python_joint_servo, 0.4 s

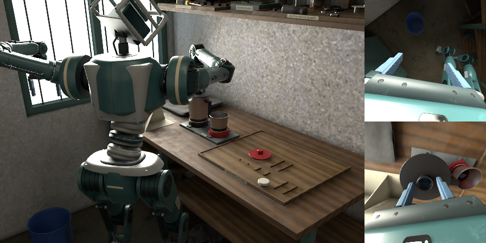R joints 81 22 -72 62 -104 99 56, 591 -159 210, 1 0 -100, -31 -95 0, 56. L joints 56 131 -56 129 111 -82 13, 196 475 285, -1 0 -100, 17 -99 0, 110. Torso joints 398. Base. Camera -1211 -536 779, 90 23 -38, 24 -97 -3
right.servo_j([1.421, 0.379, -1.256, 1.081, -1.821, 1.724, 0.974])
right.gripper.move(0.056)
left.servo_j([0.979, 2.284, -0.977, 2.257, 1.935, -1.435, 0.233])
left.gripper.move(0.110)
torso.move(0.398)
base.move(0.000, 0.000, 0.000)

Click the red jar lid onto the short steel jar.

right.servo_j([1.408, 0.584, -1.218, 1.358, -1.766, 1.791, 1.022])
right.gripper.move(0.045)
